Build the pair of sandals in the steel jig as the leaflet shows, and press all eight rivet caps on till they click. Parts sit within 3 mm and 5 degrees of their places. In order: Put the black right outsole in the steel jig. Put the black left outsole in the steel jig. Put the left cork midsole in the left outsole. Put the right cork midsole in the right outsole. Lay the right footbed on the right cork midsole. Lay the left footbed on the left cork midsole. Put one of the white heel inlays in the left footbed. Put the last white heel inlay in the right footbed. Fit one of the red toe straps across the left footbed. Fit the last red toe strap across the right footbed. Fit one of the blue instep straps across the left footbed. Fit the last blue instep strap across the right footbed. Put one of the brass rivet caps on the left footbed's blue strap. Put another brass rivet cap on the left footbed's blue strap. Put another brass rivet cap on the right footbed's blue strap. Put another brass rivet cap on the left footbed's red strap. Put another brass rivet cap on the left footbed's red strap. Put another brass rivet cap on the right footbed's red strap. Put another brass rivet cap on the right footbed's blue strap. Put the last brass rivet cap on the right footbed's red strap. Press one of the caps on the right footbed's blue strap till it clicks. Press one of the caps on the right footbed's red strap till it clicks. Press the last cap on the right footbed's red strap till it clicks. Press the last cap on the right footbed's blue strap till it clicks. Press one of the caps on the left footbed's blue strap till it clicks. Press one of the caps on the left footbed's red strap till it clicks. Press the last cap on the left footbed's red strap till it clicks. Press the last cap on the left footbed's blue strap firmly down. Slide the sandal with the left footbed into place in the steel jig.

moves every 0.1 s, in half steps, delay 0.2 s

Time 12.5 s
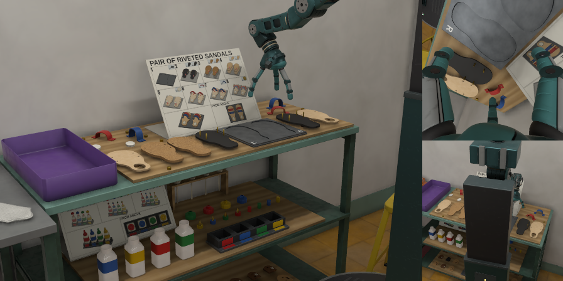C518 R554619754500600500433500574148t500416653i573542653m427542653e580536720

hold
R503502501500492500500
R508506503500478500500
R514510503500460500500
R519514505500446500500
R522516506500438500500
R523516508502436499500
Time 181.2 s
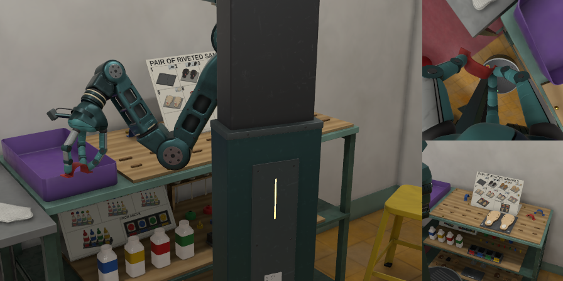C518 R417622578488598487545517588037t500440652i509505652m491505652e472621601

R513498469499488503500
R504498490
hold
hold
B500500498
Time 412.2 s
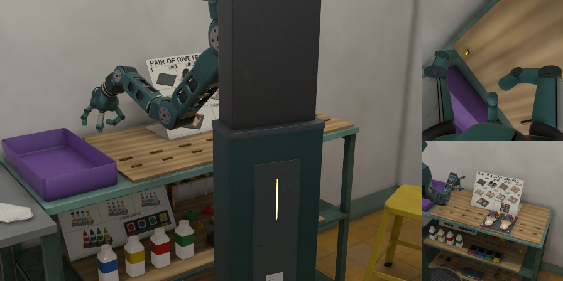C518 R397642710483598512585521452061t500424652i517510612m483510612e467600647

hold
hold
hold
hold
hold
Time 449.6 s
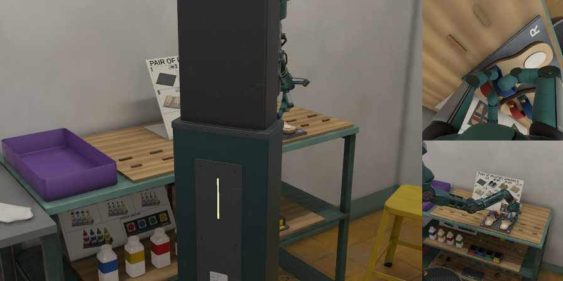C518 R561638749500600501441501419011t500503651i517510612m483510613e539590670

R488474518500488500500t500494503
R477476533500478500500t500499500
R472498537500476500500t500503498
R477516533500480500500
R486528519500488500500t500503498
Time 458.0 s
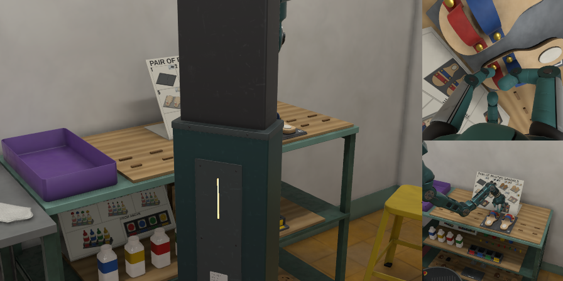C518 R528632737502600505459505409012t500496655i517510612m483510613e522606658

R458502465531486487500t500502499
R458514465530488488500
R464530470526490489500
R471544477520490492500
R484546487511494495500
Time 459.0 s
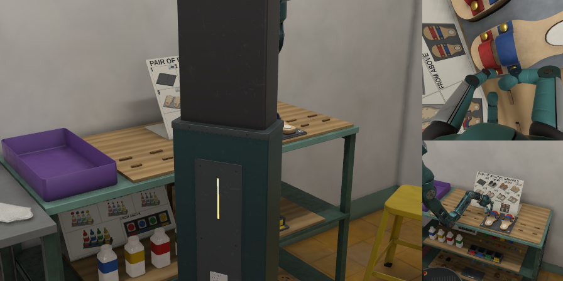C518 R514638727511591540475542413009t500500652i517510612m483510613e518623632

hold
hold
R500520500
R500522500
hold
R499522498496500500500
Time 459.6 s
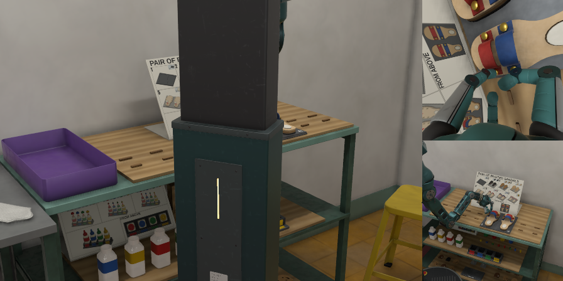C518 R514638727511591541475542413009t500500652i517510612m483510613e518623632

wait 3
R500524500
R500526500
hold
hold
R499528498t500500501
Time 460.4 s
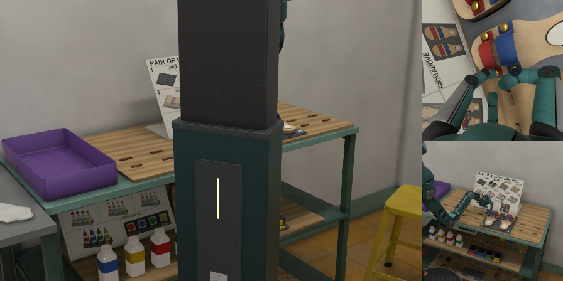C518 R514638727511590542475543413009t500500652i517510612m483510613e518623632

R500530500
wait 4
R499532498
R499534498
R499536498
Rt500500501
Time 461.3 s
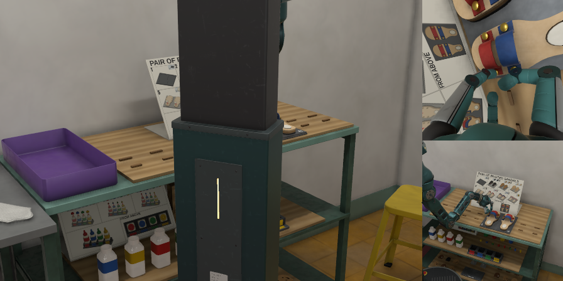C518 R514638727511590542476544413009t500500653i517510612m483510613e518623631

hold
hold
R501512497t500502500
R503492497494498500500
R514476486496490500500
R525468470498482501500
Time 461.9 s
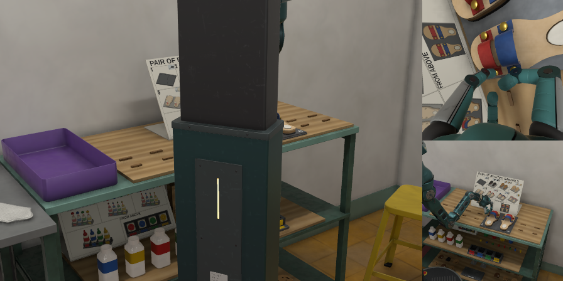C518 R514638727511591541476542413011t500498654i517510612m483510613e518623632

R528488458498478501500
R527516461500478500500t500500499
R517532478500486500500
R506532493t500499500
R498524501
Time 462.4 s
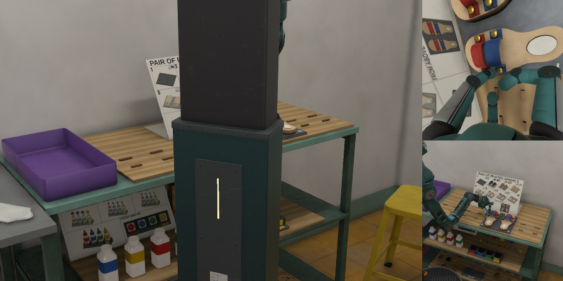C518 R520637719505591541490541409010t500501652i517510612m483510613e523626624

R499528498
hold
Rt500498502
R498528501494500500500
hold
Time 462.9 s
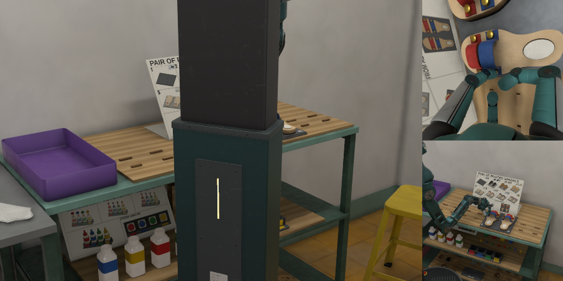C518 R520637719504590543491543410010t500501652i517510612m483510613e523627623

Rt500497502
R498530501
R498532501
R498534501t500497503
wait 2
R498512501t500496503
R498496501
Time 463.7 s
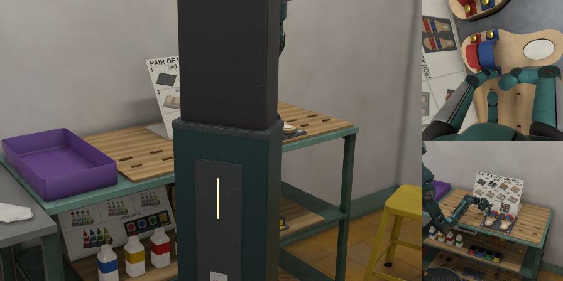C518 R520637719504590543491543410010t500501652i517510612m483510613e523627623

R500492504
Rt500499500
Rt500502499
Rt500502498
hold
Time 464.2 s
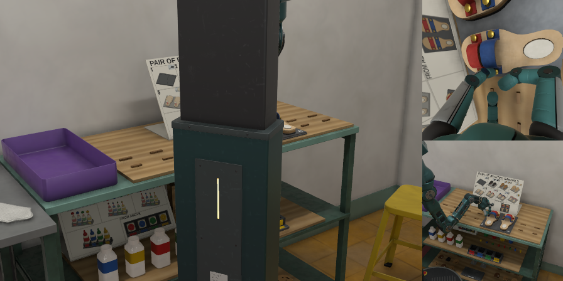C518 R520636719504591540491541409010t500498654i517510612m483510613e523626624

Rt500501499
R499500503
R496500502
R498500501
hold
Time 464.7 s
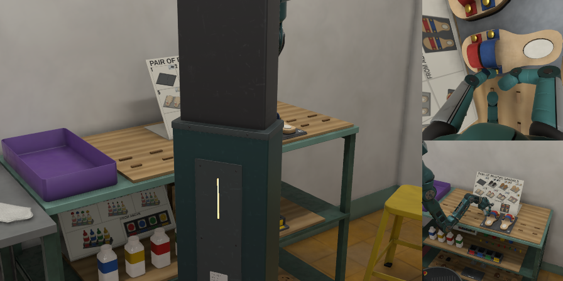C518 R519636719504591540491541409009t500500652i517510612m483510613e523626625

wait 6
R501500497
hold
hold
hold
R500502500
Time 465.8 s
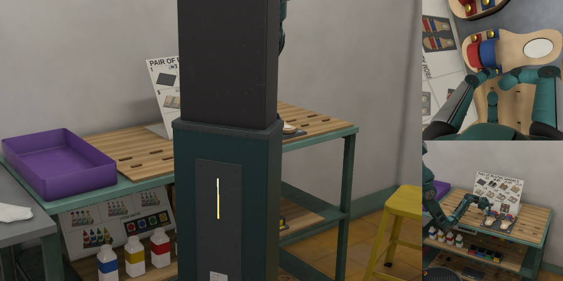C518 R519636719504591540491541409009t500500652i517510612m483510613e523626624

R499506498
R499512498
R500514500
R500514500
R500518500
R500520500t500499501
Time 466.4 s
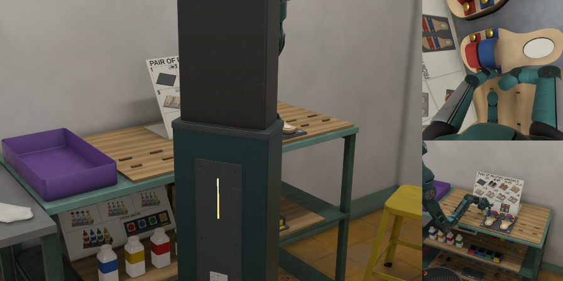C518 R519637719504591541491541409009t500501652i517510612m483510613e523626623

R499522498
hold
hold
R500522500t500499502
hold
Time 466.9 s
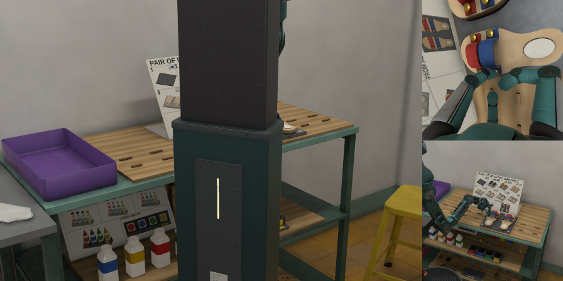C518 R519637719504590542491543410010t500501652i517510612m483510613e523627623

Rt500498502
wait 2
R500514500
R500504500t500497502
R500496500
R499490503
R489490515t500499500
R480492530t500501499
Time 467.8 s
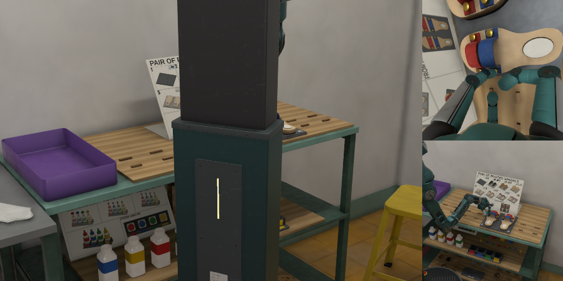C518 R519637719504591540491541409010t500499654i517510612m483510613e523626624

R474500537
R474504537t500501499
R484514524
R495518509
R500518500
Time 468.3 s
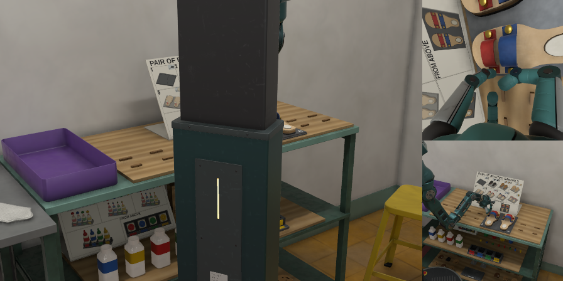C518 R514638727504591540491540409009t500500652i517510612m483510613e521624631

R501516497
R499518498
R499520498
hold
Rt500500501
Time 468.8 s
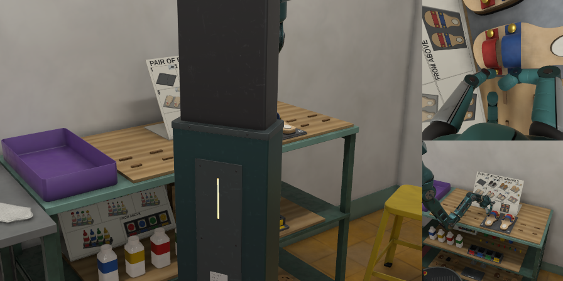C518 R514638727504591542491542410009t500500652i517510612m483510613e521624630

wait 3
R502510499t500500501
R501500497
R500494500
R501488497
R511488485
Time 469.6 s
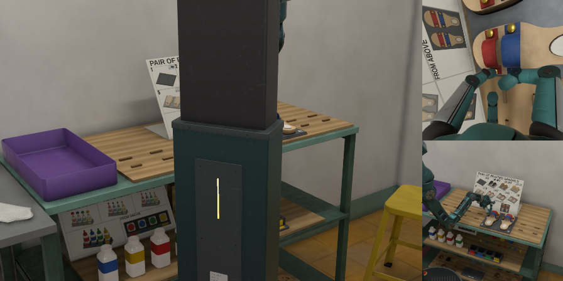C518 R514637727504591540491541409009t500500653i517510612m483510613e521624631

R522492469t500500499
R528500463
R527504465
R517508478
R506510493
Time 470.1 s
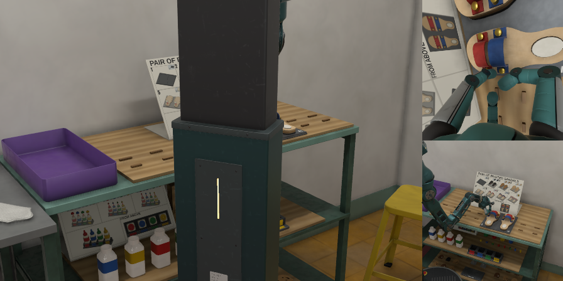C518 R519636720504591541491541409009t500500652i517510612m483510613e523626625

R500512500
R500514500
R500516500
R500522500
Rt500500501
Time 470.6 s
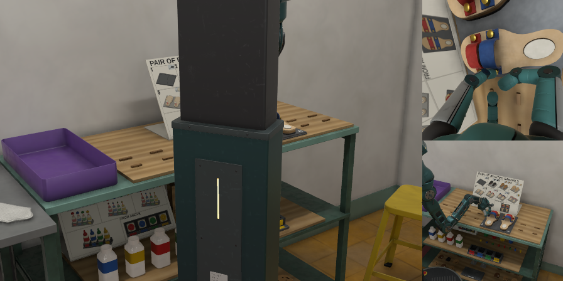C518 R519637719504591542491542410009t500500652i517510612m483510613e523626624

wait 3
Rt500499502
hold
Rt500498502
hold
R500524500
R500530500
R500534500t500497501
R501540497
R500544500
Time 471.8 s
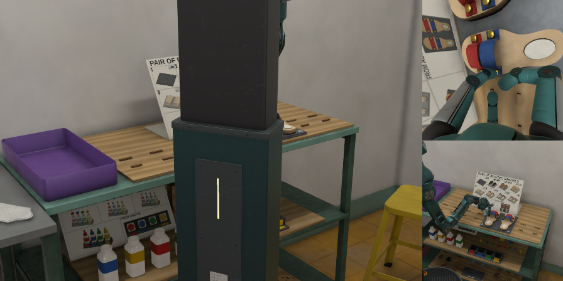C518 R519637719504590543491543410010t500501652i517510612m483510613e523627623

R500544500
R500544500
hold
hold
Rt500498503
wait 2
R501528497t500497503
R501512497
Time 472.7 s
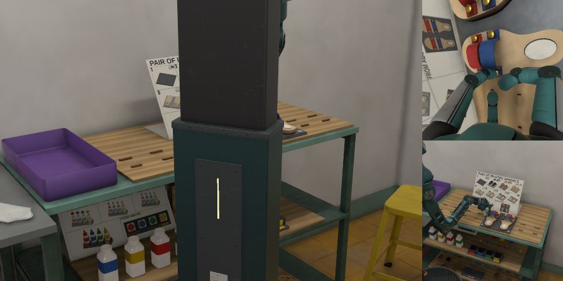C518 R519638719504590544491544411010t500501652i517510612m483510613e523627622

R501500502t500498503
R502488504t500499502
R501476502
R500472500t500501498
R499482498t500502498
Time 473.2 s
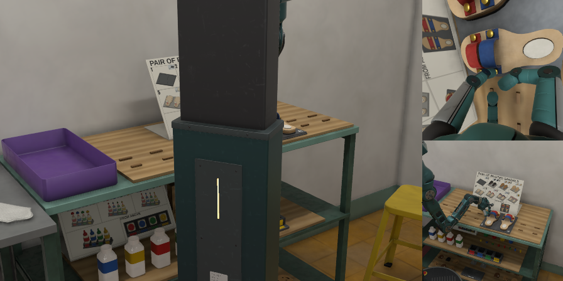C518 R520636719504591541491541409010t500498655i517510612m483510613e523626625

hold
Rt500501499
hold
hold
hold
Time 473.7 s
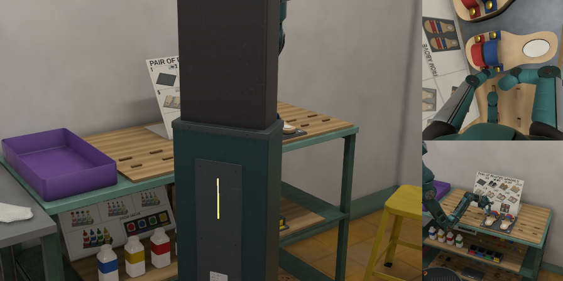C518 R520633719504591540491541409009t500500652i517510612m483510613e523625626

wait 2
R500490500
R500482500
R500486500
hold
R500500500
hold
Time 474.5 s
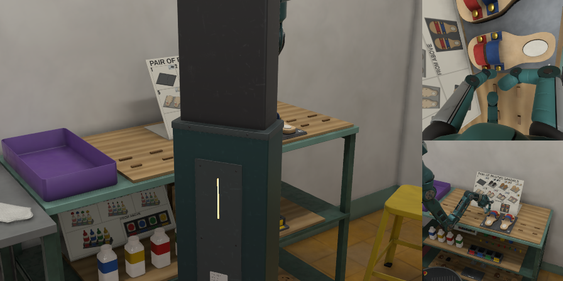C518 R519630719504591540491541409009t500500652i517510612m483510613e523625628

Rt500499501i501500501
Rt500487505i504502512m497502512
Rt500463509i518510532m482510532
Rt500441505i541524538m459524538
Rt500438497i549528525m451528525
Ri534519508m466520508
Rt500480494
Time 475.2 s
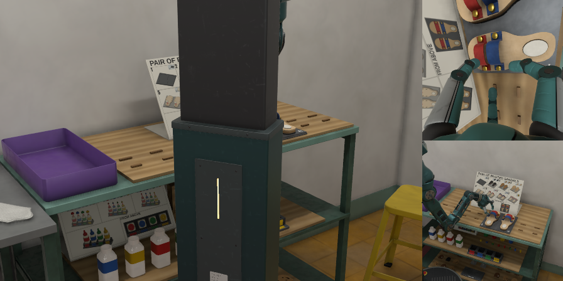C518 R519630719504591540491541409107t500441660i555532654m445532654e523625628

Rt500488495i507504498m493504498
hold
R500500500500502500500t500502498i499499499m501500499
R501500502500512500500t500511500i492496500m507496500
R502502504499524498500t500514500i490494500m510494500
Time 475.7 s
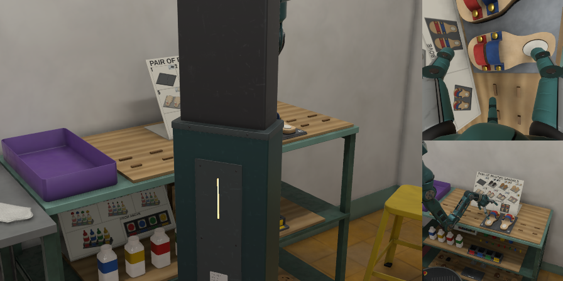C518 R520630719504591540490541409148t500418653i571541652m429541652e523625628

R502504504500540496500t500510500i490494500m510494500
R502504506502550495500t500506500i490494500m510494500
R500504506507556495500t500503500i490494500m510494500
R502504506508558494500t500504500i490494500m510494500
R502504506510556494500t500506500i490494500m510494500
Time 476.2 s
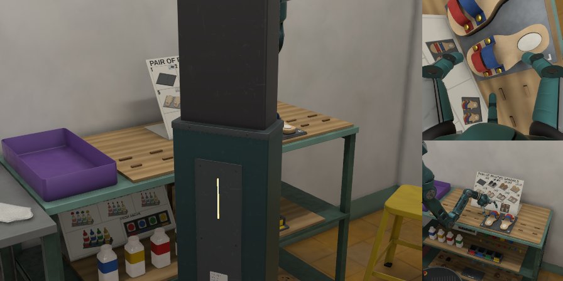C518 R521631720521590538460543419112t500433653i555532653m445532653e517623631

R502504506510550494500t500508500i490494500m510494500
R502504504508538494500t500509500i490494500m510494500
R502502504507526495500t500509499i490494495m510494495
R503500501504514498500t500508500i490494491m510494491
Rt500508500i490494486m510494486
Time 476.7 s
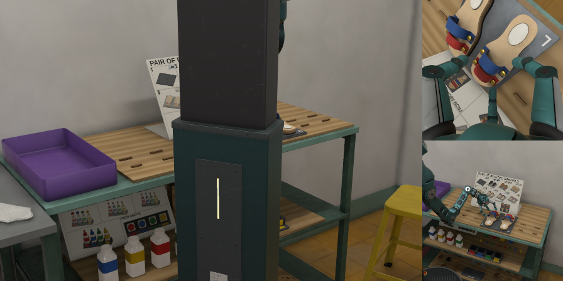C518 R521632721539586533435551444080t500445653i539522651m461523651e511619637

Rt500511496i490494489m510494489
Rt500512491i491495493m510494493
Rt500511488i491495497m509495497
Rt500512488i495497499m505497499
Rt500510493i495497500m505497500
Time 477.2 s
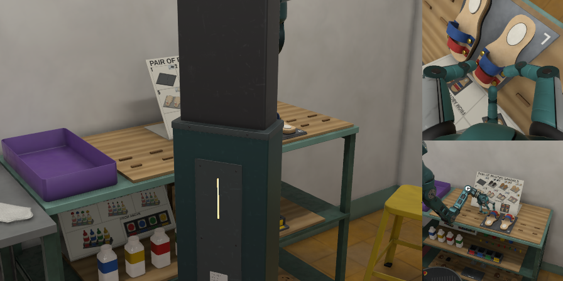C518 R522632721540586533433551446044t500463644i523513637m477513637e510619637

Rt500508497i496498500m504498500
Rt500505499i496498500m504498500
Rt500505500
Rt500505500
Rt500502499i499499499m501499499
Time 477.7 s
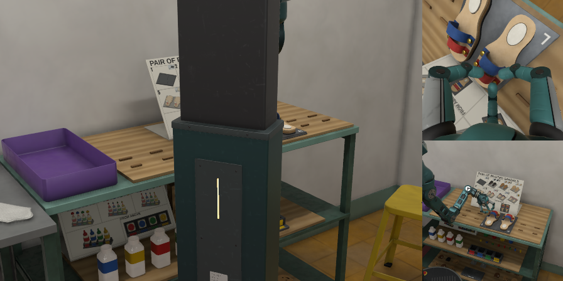C518 R522632721539586533434551446026t500475637i517510636m483510636e510619637

Rt500501500i500500501m499500500
Rt500501499i499499499m501499499
Rt500505498i494496497m506496497
Rt500502500i501500500m500500501
Rt500501501i502501501m498501501
hold
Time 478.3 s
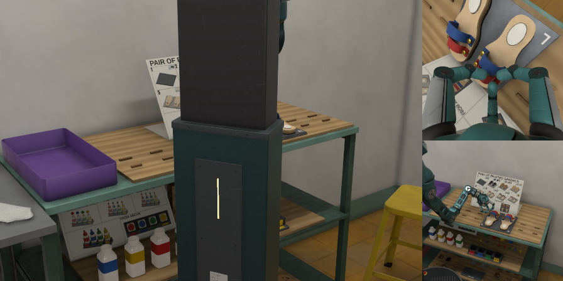C518 R522632721539586533434551446017t500481635i514508635m487508635e510619637

hold
Rt500480509
Rt500473511
Rt500473509
Rt500478506
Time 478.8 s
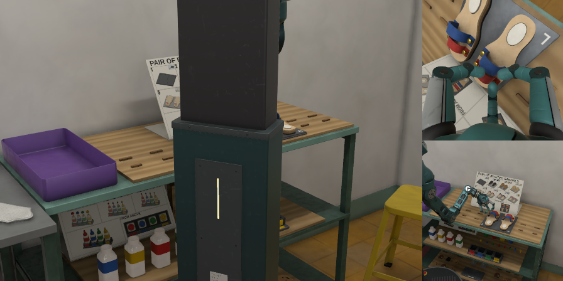C518 R522632721539586533434551446033t500464645i516510636m483510636e510619637

Rt500482505
Rt500484504
Rt500483502
Rt500486500
Rt500490500
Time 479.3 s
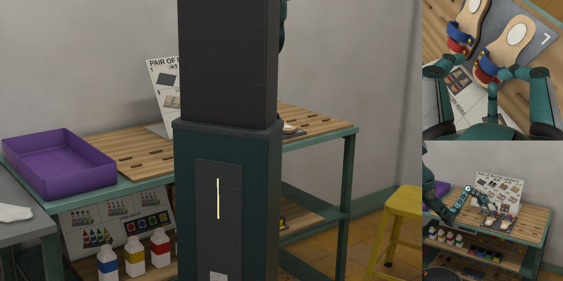C518 R522632721539586533434551446054t500432653i516510636m483510636e510619637

Rt500494500
Rt500496500
hold
R497502499
R491510495
R485522491
R491532493
R499536498
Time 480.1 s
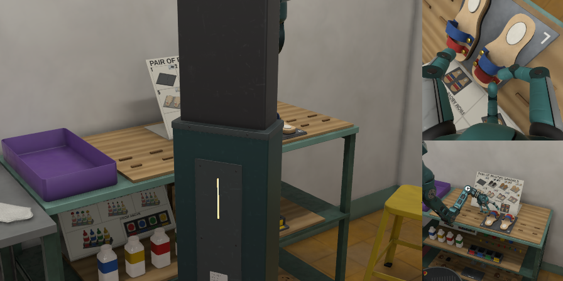C518 R520634720539586533434551446062t500420653i516510636m483510636e510620636

R506532504
R509526507
R508518508
R504510505
R503504501
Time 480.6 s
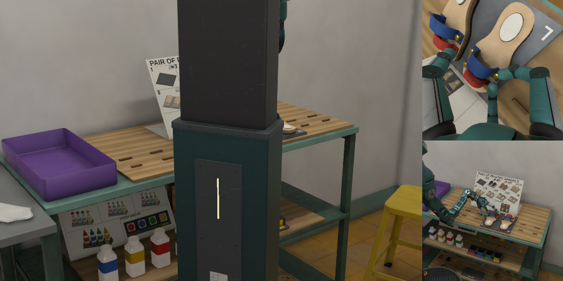C518 R521641721540586533434551446062t500420653i516510636m483510636e511621635

hold
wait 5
Ri497498501m503498501
hold
Ri497498501m503498501
Ri497498501m503498501
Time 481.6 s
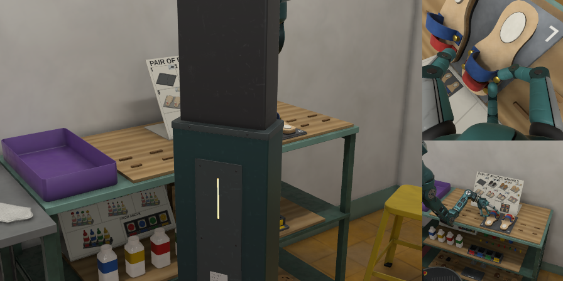C518 R522642721539586533434551446060t500420653i515508637m485509637e511621635

Ri496498501m503498501
Rm504498501
Ri496498501
Rm504498501
Ri496498501
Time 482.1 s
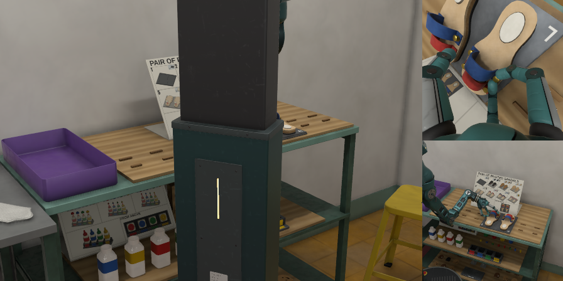C518 R521642721539586533434551446057t500420653i513508640m487507641e511621635

Rm504498501
hold
Rm504498501
hold
R503504501
R502502499
R502500499
R502500499
R500498500t500498500
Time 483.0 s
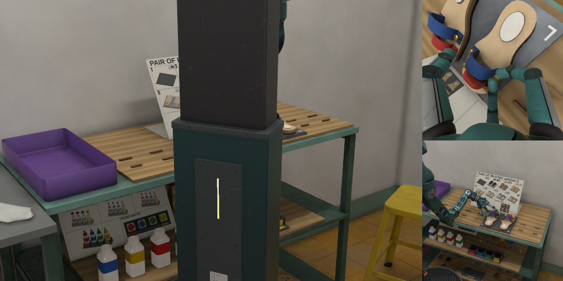C518 R521641721539586533434551446056t500420653i514508643m488507644e511621635

hold
R503498501t500498500i497498499
Rt500497500
hold
R500500500m503498499
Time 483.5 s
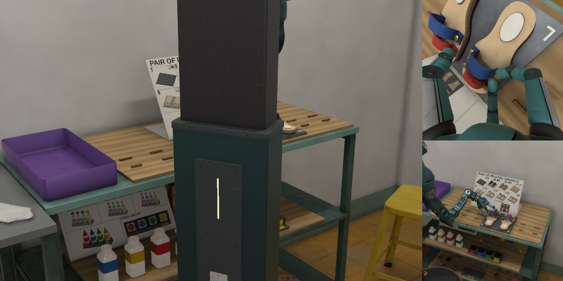C518 R521641721539586533434551446058t500417652i514508643m488507645e511621635

hold
hold
Ri496498501m504498501
Ri496498500m506496497
Rt500499499
hold
Ri495497497
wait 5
R503498501
R503496501
R500496500
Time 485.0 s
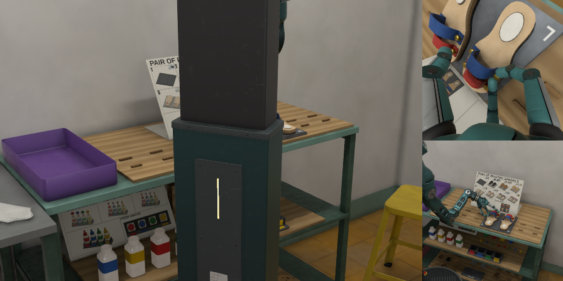C518 R521641721539586533434551446060t500414651i513508645m488507645e511621635

R500496500
R500496500
hold
hold
Rm504498498
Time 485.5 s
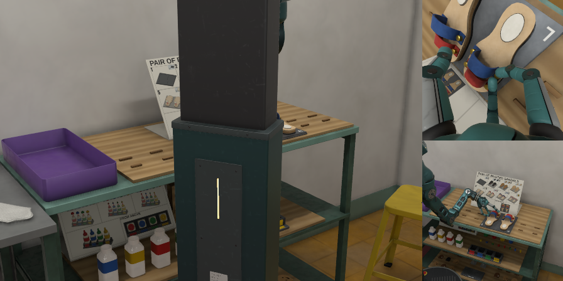C518 R521640721539586533433551446059t500414651i513508645m489506645e511620635

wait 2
R502488499t500518501i490494492m510494492
R502476499t500524501
R500468500t500521500
R500468500t500516499m510494492
R503474503t500514500
R506482504t500512500
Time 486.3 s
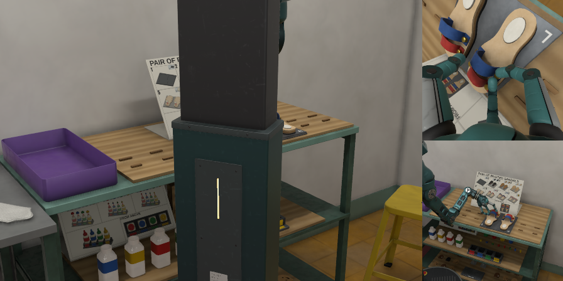C518 R521634721539586533434551446041t500441652i513508644m490506644e511620637

R505490502t500512497i490494492
R503496501t500512492
R500498500t500511489
Rt500512488i490495493
Rt500511492
